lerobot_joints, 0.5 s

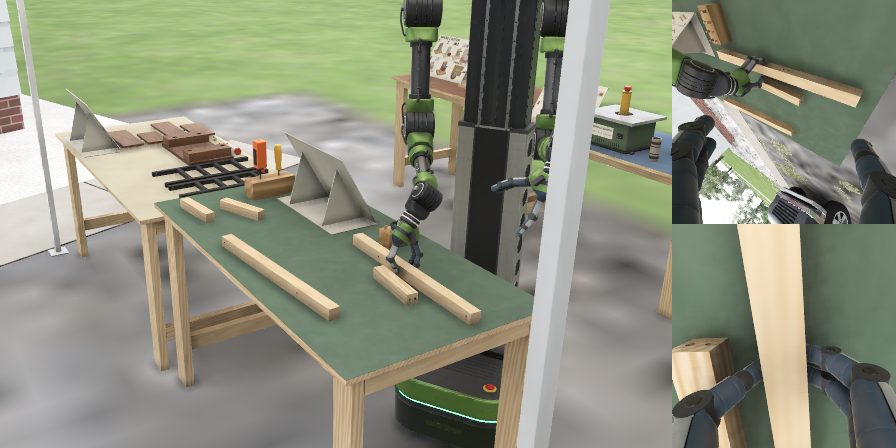R joints -27 3 70 -41 -59 -103, 476 -86 824, 0 -1 -100, -84 54 0, 29, tips 0 -23 144, 12 23 146, -12 23 146. L joints 19 5 109 16 -91 -125, 530 236 1097, 13 -71 -70, 55 63 -54, 126, tips 0 75 145, 12 -74 147, -12 -74 147. Torso joints 811. Base. Camera 2385 701 1815, -81 -44 -38, -47 88 0
{"right_j1.pos": -27.5, "right_j2.pos": 3.4, "right_j3.pos": 70.3, "right_j4.pos": -41.0, "right_j5.pos": -58.7, "right_j6.pos": -102.9, "right_grip.pos": 23, "right_thumb_x.pos": 0.0, "right_thumb_y.pos": -22.6, "right_thumb_z.pos": 143.9, "right_index_x.pos": 11.5, "right_index_y.pos": 23.2, "right_index_z.pos": 146.3, "right_middle_x.pos": -11.5, "right_middle_y.pos": 23.3, "right_middle_z.pos": 146.4, "left_j1.pos": 18.5, "left_j2.pos": 5.5, "left_j3.pos": 109.3, "left_j4.pos": 15.7, "left_j5.pos": -90.9, "left_j6.pos": -125.4, "left_grip.pos": 100, "left_thumb_x.pos": 0.0, "left_thumb_y.pos": 75.2, "left_thumb_z.pos": 145.4, "left_index_x.pos": 11.5, "left_index_y.pos": -74.1, "left_index_z.pos": 146.5, "left_middle_x.pos": -11.5, "left_middle_y.pos": -74.1, "left_middle_z.pos": 146.5, "t1.pos": 810.6, "forward.pos": 0.0, "left.pos": 0.0, "turn_left.pos": 0.0}

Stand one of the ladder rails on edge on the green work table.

{"right_j1.pos": -27.5, "right_j2.pos": 0.9, "right_j3.pos": 81.4, "right_j4.pos": -38.2, "right_j5.pos": -65.3, "right_j6.pos": -109.0, "right_grip.pos": 11, "right_thumb_x.pos": 0.0, "right_thumb_y.pos": 10.0, "right_thumb_z.pos": 127.0, "right_index_x.pos": 11.5, "right_index_y.pos": -6.7, "right_index_z.pos": 133.3, "right_middle_x.pos": -11.5, "right_middle_y.pos": -6.8, "right_middle_z.pos": 133.4, "left_j1.pos": 18.6, "left_j2.pos": 5.5, "left_j3.pos": 109.3, "left_j4.pos": 15.7, "left_j5.pos": -90.9, "left_j6.pos": -125.4, "left_grip.pos": 100, "left_thumb_x.pos": 0.0, "left_thumb_y.pos": 75.2, "left_thumb_z.pos": 145.4, "left_index_x.pos": 11.5, "left_index_y.pos": -74.1, "left_index_z.pos": 146.5, "left_middle_x.pos": -11.5, "left_middle_y.pos": -74.1, "left_middle_z.pos": 146.5, "t1.pos": 810.7, "forward.pos": -0.2, "left.pos": -0.1, "turn_left.pos": 0.0}
